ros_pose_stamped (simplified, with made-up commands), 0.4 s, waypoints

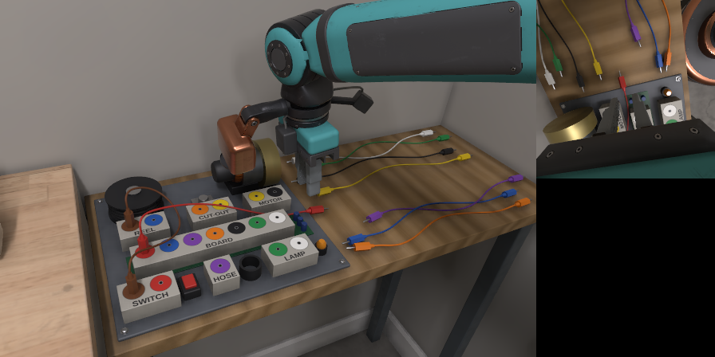R 581 223 71, 3 -14 -99, -98 -21 0, 24. Camera 52 408 461, 80 -18 -57, -18 -98 5
pose: {position: {x: 0.5812, y: 0.2233, z: 0.0712}, orientation: {x: 0.776, y: -0.627, z: 0.054, w: 0.044}}
gripper: {position: 0.0235}

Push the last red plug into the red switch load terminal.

pose: {position: {x: 0.5865, y: 0.2154, z: 0.0519}, orientation: {x: 0.775, y: -0.617, z: 0.110, w: 0.083}}
gripper: {position: 0.0241}
